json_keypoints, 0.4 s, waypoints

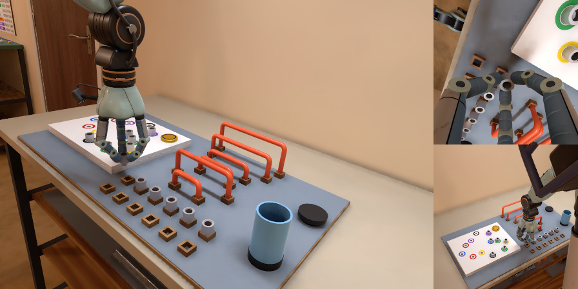R 366 -4 72, 1 0 -100, 100 1 1, 16, tips 0 -15 146, 15 8 146, -14 8 146. Base. Camera 51 -501 362, 72 57 -40, 65 -75 9
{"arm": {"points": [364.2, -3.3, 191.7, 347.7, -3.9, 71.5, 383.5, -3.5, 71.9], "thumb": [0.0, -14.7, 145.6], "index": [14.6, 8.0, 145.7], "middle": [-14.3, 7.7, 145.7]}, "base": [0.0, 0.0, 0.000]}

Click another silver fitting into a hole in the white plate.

{"arm": {"points": [391.0, 88.1, 217.0, 382.1, 87.7, 96.9, 402.3, 87.9, 97.1], "thumb": [0.0, -9.2, 142.6], "index": [4.7, 3.1, 140.7], "middle": [-4.8, 3.2, 140.6]}}
